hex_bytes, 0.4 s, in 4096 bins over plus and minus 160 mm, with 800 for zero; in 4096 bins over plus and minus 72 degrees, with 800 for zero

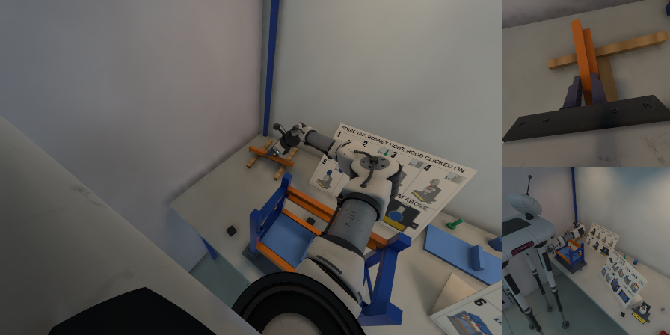R 91 572 658, -52 79 32, 53 1 85, 17. Base. Head 32 46. Camera 641, 0 72 70, 100 0 0

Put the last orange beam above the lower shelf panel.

A1C48A6F28B0777786FFF800800800800800
